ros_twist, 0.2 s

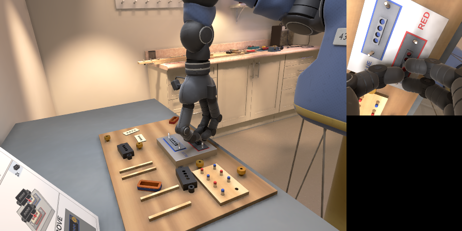R 520 -143 45, 1 0 -100, -91 -40 0, 0, tips 0 -12 158, 15 10 160, -15 8 159. Camera 749 333 319, -30 -89 -36, -94 34 -6

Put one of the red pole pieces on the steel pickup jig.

twist: {linear: {x: 0.000, y: -0.004, z: -0.009}, angular: {x: 0.00, y: 0.00, z: 0.00}}
gripper: {position: 0.000}
thumb: {thumb_x: 0.000, thumb_y: 0.000, thumb_z: 0.000}
index: {index_x: 0.000, index_y: 0.000, index_z: 0.000}
middle: {middle_x: 0.000, middle_y: 0.000, middle_z: 0.000}
